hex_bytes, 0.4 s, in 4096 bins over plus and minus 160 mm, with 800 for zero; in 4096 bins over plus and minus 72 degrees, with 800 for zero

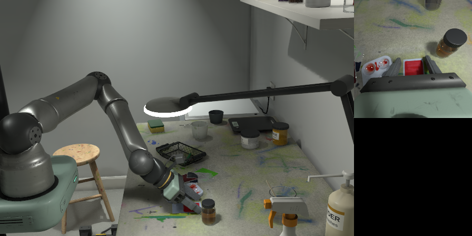R 33 682 1109, 73 68 3, 4 0 -100, 66. Base. Camera 698, -1 34 94, 100 4 0

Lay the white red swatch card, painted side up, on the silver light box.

8018008007FB7F77FF828800800800
